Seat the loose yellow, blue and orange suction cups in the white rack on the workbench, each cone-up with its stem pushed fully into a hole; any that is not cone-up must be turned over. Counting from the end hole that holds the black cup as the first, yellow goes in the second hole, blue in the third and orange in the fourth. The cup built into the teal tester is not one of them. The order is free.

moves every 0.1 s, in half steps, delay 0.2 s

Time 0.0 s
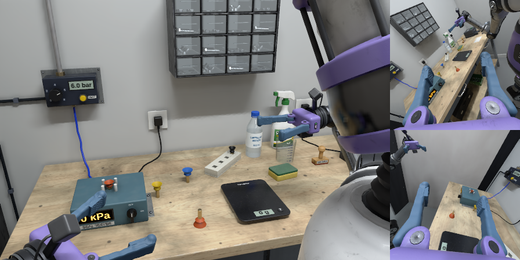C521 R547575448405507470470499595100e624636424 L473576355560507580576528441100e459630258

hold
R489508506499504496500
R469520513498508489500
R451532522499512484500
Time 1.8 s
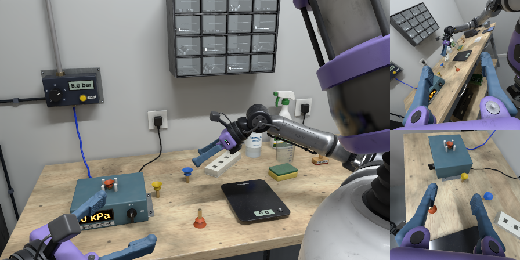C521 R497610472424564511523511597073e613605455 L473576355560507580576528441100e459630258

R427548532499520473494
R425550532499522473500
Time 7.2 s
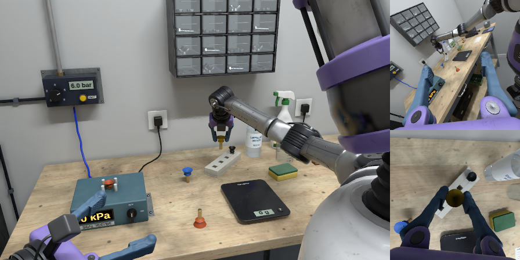C521 R527624546506589546600499490029e575591462 L473576355560507580576528441100e459630258

R507538507
R504520503
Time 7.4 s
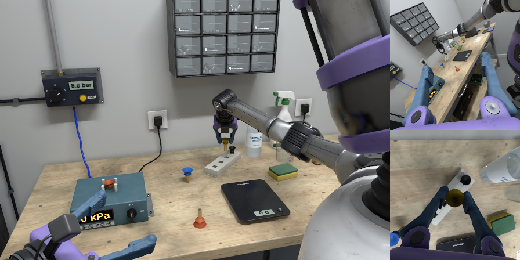C521 R529629549507588546599498489029e575593461 L473576355560507580576528441100e459630258

hold
hold
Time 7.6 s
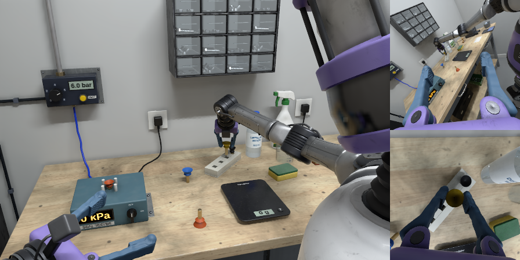C521 R530633549506588546599499489029e576594461 L473577355560507580576528441100e459630258

hold
R498502500
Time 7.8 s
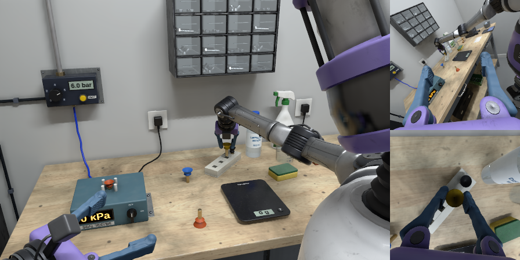C521 R530633549506588546599499489029e576594461 L473576355560507580576528441100e459630258

R500506500
R500508500
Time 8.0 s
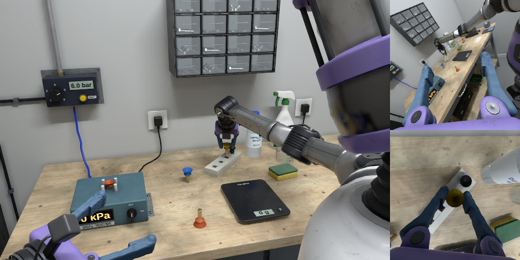C521 R530633549506588546599499489029e576594461 L473576355560507580576528441100e459630258

R500510500
R500510500
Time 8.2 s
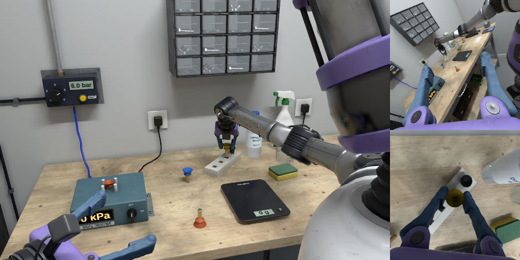C521 R530634549506588546599499489029e576594461 L473576355560507580576528441100e459630258

R500510500
R500510500
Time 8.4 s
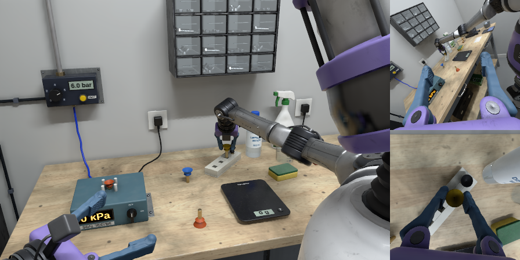C521 R530635549506588546599499489029e576594461 L473576355560507580576528441100e459630258

R498510500
R500510500
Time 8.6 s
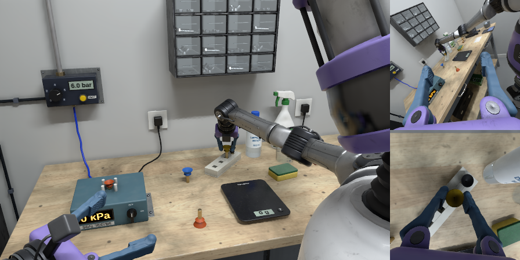C521 R530637549506588546599499489029e576595461 L473576355560507580576528441100e459630258

R500510500
R500510500
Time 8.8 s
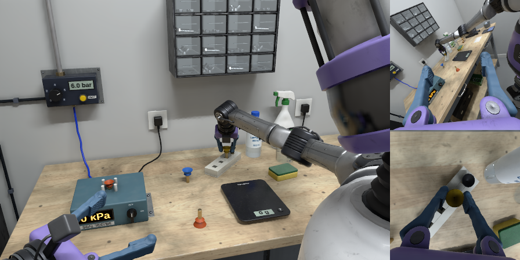C521 R530637549506588546599499489029e576595461 L473576355560507580576528441100e459630258

R500510500
R500510500
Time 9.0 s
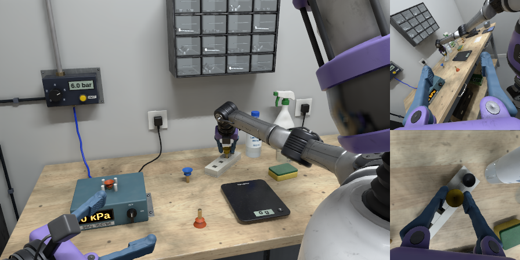C521 R530638549506588546599499489029e575596461 L473576355560507580576528441100e459630258

R500510500
R500510500
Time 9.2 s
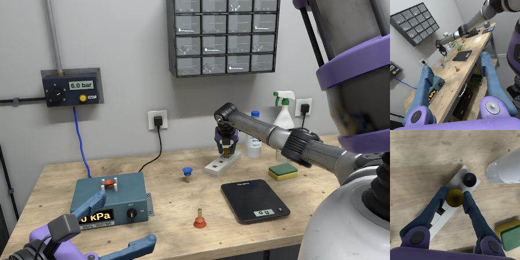C521 R530640549506588546599499489029e575596461 L473576355560507580576528441100e459630258

R500510500
R500510500500500502520
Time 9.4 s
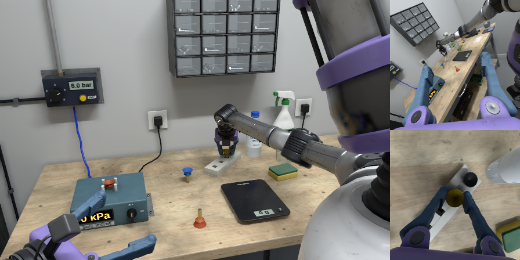C521 R530641549506588546599499489029e575597460 L473576355560507580576528441100e459630258

hold
R498506500500500500500
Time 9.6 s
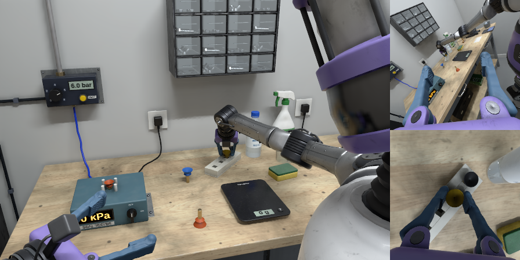C521 R530642549506588547599499489029e575597460 L473576355560507580576528441100e459630258

hold
hold
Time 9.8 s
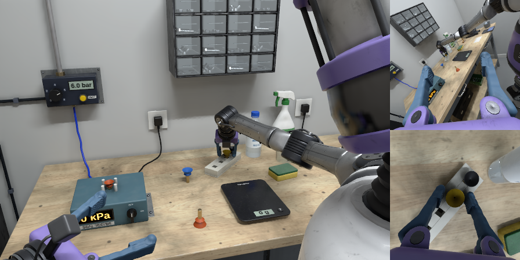C521 R530642549506588546599499489049e575597460 L473577355560507580576528441100e459630258

hold
hold
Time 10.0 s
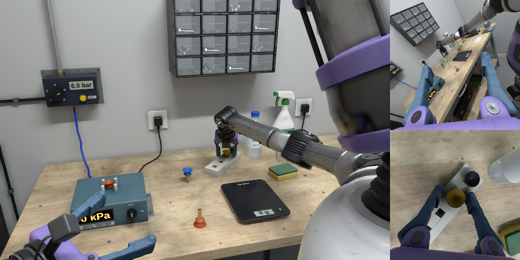C521 R530642549506588547599499489049e575597460 L473577355560507580576528441100e459630258

R500474500
R499448496
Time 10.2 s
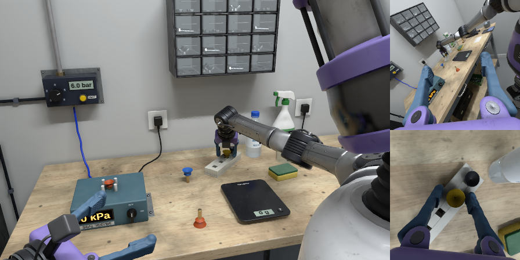C521 R530642549506588547599499489049e575597460 L473576355560507580576528441100e459630258

R483438481500496500500
R464446463500492500504
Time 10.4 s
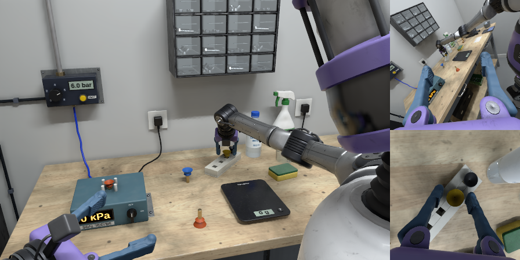C521 R530639549506588547599499489049e576596460 L473577355560507580576528441100e459630258

R443468445500488500500
R431490431500484500508
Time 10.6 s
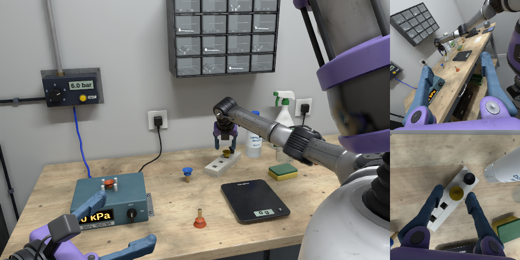C521 R527632546505588547600500491049e577595461 L473576355560507580576528441100e459630258

R428502426498482500500
R428506426498480500505
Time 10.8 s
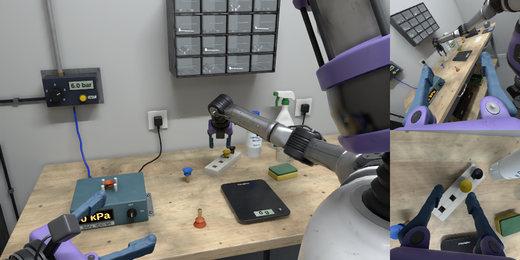C521 R518629538501588547600500498057e578596461 L473577355560507580576528441100e459630258

R424508426500480500500
R428508426500482500500
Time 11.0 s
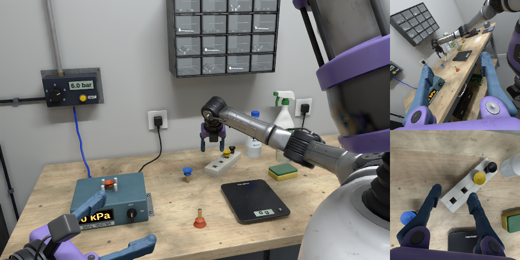C521 R512629532499588547600500503061e577597461 L473576355560507580576528441100e459630258

R433506433498484502500
R441506441498486502500
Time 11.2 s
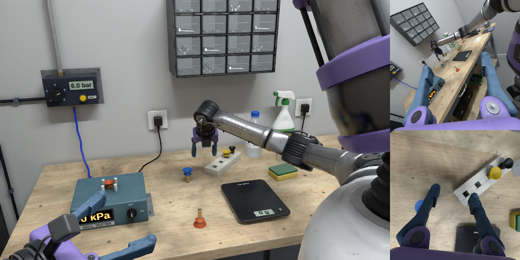C521 R502630521495588547599499513062e574600459 L473576355560507580576528441100e459630258

R454506451500488500500
R465504465500490500503
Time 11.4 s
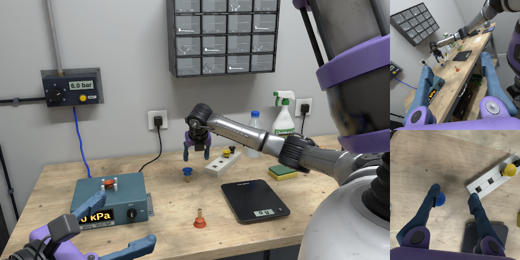C521 R495631515492588546598500518062e571601458 L473576355560507580576528441100e459630258

R481502480
hold
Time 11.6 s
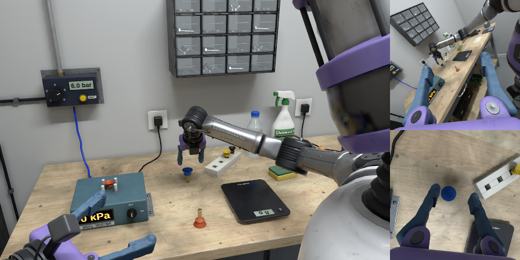C521 R492631511490588546598500521062e571601458 L473576355560507580576528441100e459630258

R500500500
hold
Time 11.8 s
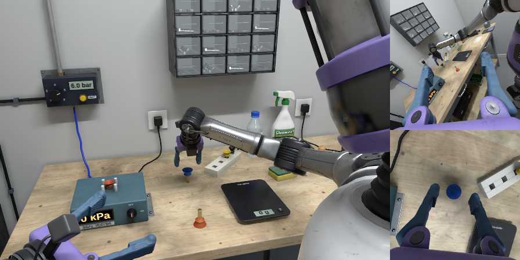C521 R490631510490588546597500522065e569602458 L473576355560507580576528441100e459630258

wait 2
R499514504500500500495
R499530508500500500491
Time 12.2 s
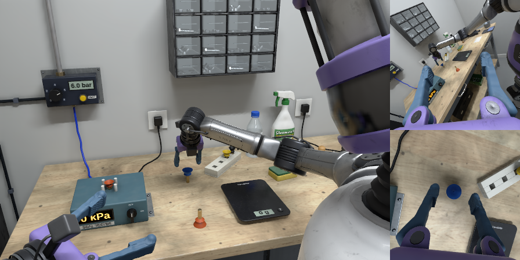C521 R490631510490588546597500522065e569601458 L473576355560507580576528441100e459630258

R498540510
R498542510500500500496
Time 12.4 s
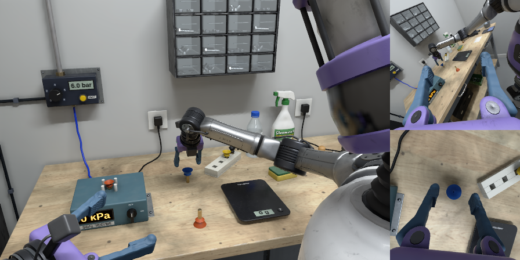C521 R490632510489588546597500522063e569602458 L473576355560507580576528441100e459630258

R499534508
R499524506
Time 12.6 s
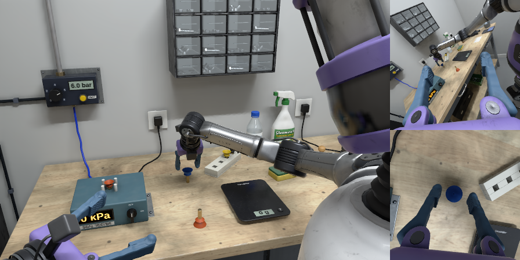C521 R490638511490588546598500522053e569604457 L473577355560507580576528441100e459630258

R499514504
hold
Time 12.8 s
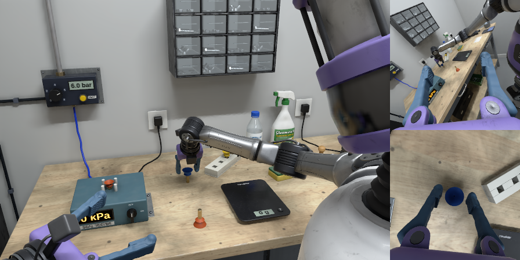C521 R490641512490588546598500522052e569605456 L473576355560507580576528441100e459630258

hold
R500498500500500500473
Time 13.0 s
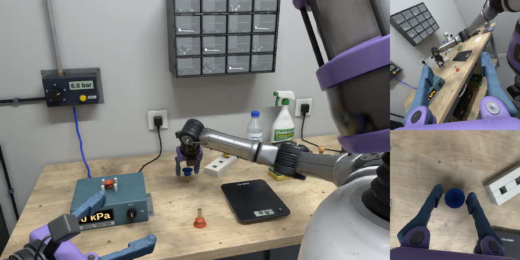C521 R490643512490588546597500522052e569605456 L473576355560507580576528441100e459630258

hold
hold
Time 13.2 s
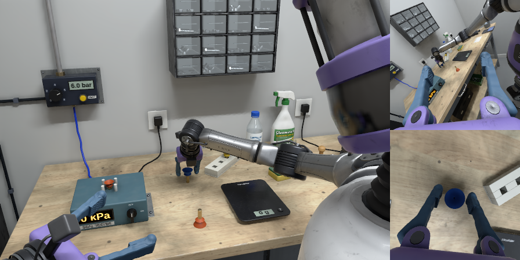C521 R490643512490588546597500522052e569605456 L473576355560507580576528441100e459630258

hold
hold
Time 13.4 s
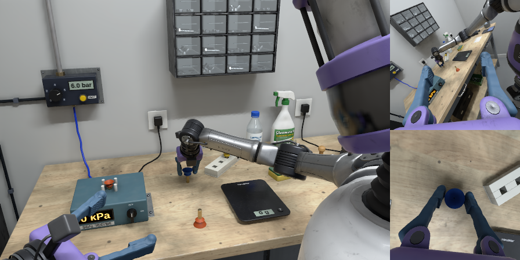C521 R490643513490588546597500522034e569605456 L473576355560507580576528441100e459630258

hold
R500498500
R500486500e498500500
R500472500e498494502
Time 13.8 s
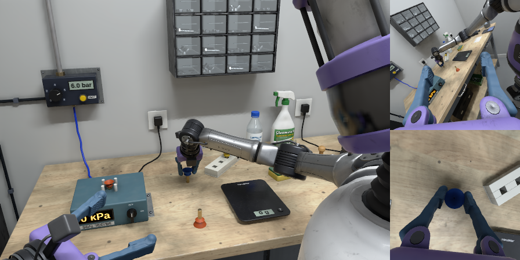C521 R490642513490588546597500522033e569605456 L473576355560507580576528441100e459630258

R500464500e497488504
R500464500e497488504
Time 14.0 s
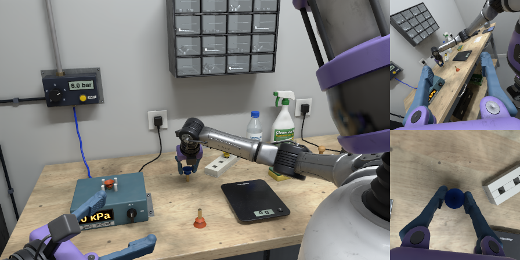C521 R490640513489588546597500522033e568604456 L473577355560507580576528441100e459630258

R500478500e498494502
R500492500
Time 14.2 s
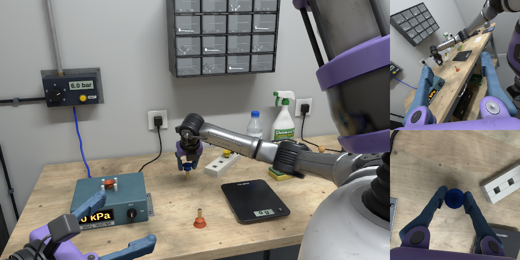C521 R490636513490588546597500522034e568603457 L473576355560507580576528441100e459630258

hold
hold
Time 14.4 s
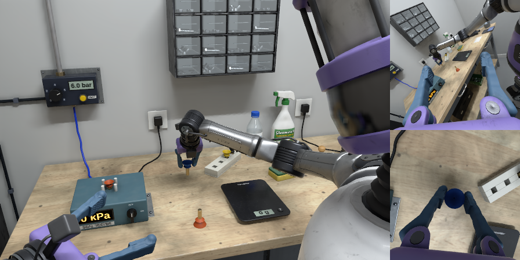C521 R490635513489588546597500522034e568603457 L473576355560507580576528441100e459630258

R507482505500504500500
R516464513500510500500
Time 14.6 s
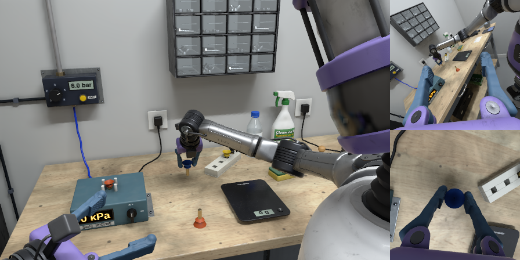C521 R490635513490588546597500522035e568603457 L473576355560507580576528441100e459630258

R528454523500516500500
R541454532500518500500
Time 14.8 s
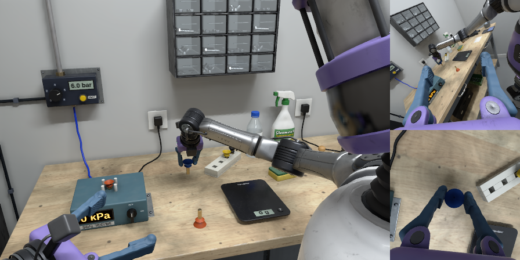C521 R491632513491588546598500520035e568602457 L473576355560507580576528441100e459630258

R555464544500522500500
R567476557500524498500
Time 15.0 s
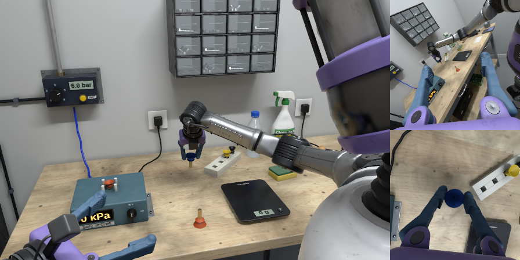C521 R496626517494588547599500512034e569598459 L473576355560507580576528441100e459630258

R573488560500524498500
R574494562500526500500
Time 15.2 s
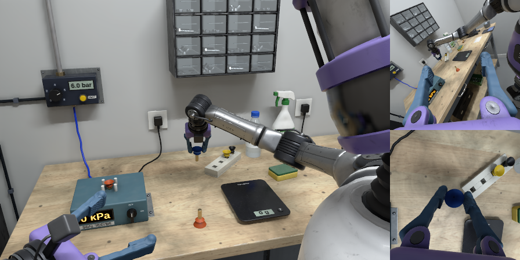C521 R501623522498588547600500505034e570597459 L473576355560507580576528441100e459630258

R573504560500524500500
R566516552502520500500
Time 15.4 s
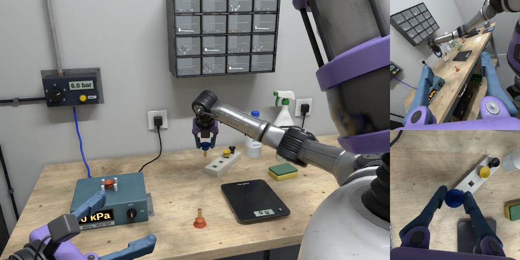C521 R511622530504589546600500493034e573595461 L473576355560507580576528441100e459630258

R546532537502512500500
R528546523500506498500
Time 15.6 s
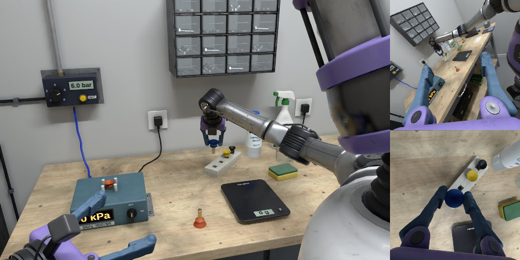C521 R519624536507588546599500485034e575594461 L473576355560507580576528441100e459630258

R514544513
R507532505
